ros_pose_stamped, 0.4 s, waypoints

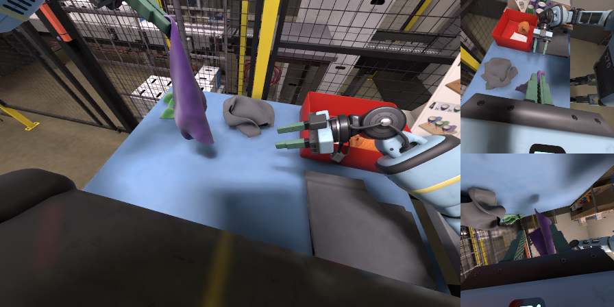R 507 -50 167, 0 89 -46, -100 1 2, 50. L 502 225 411, 5 -77 -64, -100 -2 -5, 3. Base. Head 14 54. Camera 184 18 501, 56 14 -81, 25 -97 0
right_pose: {position: {x: 0.5067, y: -0.0500, z: 0.1674}, orientation: {x: -0.597, y: 0.610, z: 0.373, w: 0.364}}
right_gripper: {position: 0.0497}
left_pose: {position: {x: 0.5024, y: 0.2252, z: 0.4108}, orientation: {x: 0.639, y: -0.640, z: 0.320, w: 0.281}}
left_gripper: {position: 0.0029}
base: {forward: 0.0000, left: 0.0000, turn_left: 0.000}
head: {pan: 0.251, tilt: 0.951}

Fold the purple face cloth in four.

right_pose: {position: {x: 0.5091, y: -0.0456, z: 0.1635}, orientation: {x: -0.602, y: 0.597, z: 0.375, w: 0.376}}
left_pose: {position: {x: 0.5027, y: 0.2000, z: 0.3960}, orientation: {x: 0.644, y: -0.640, z: 0.302, w: 0.291}}
left_gripper: {position: 0.0018}
base: {forward: 0.0000, left: 0.0001, turn_left: 0.000}
